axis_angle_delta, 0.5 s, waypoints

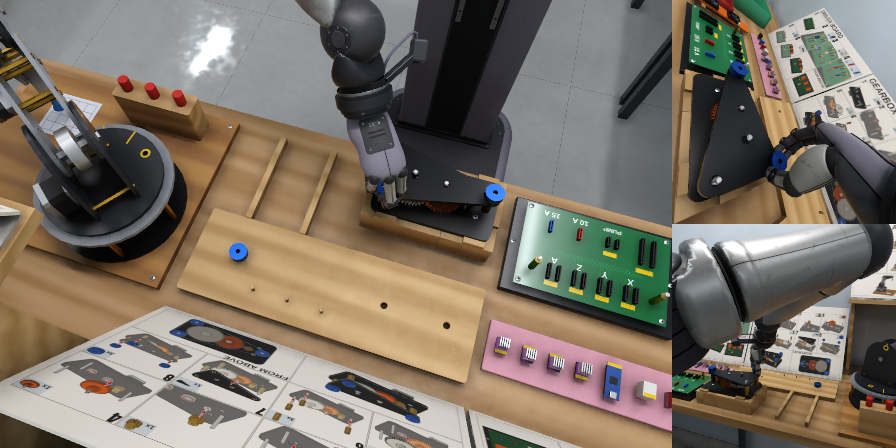R 492 -65 97, -1 -1 -100, 81 59 -1, 18, tips 13 26 103, 20 57 105, 5 57 104, -8 35 48. Base. Camera 809 -19 661, -39 -14 -91, -31 95 -2

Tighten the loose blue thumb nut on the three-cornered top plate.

position: 0.1 0.1 0.1; rotation: 0.02 -0.03 -1.00 29.2; gripper: 0.2; thumb: 0.5 2.7 -1.2; index: -0.2 -1.7 -0.5; middle: -0.1 -1.5 -0.6; ring: 0.0 0.0 0.0
base: 0.0 0.0 0.0
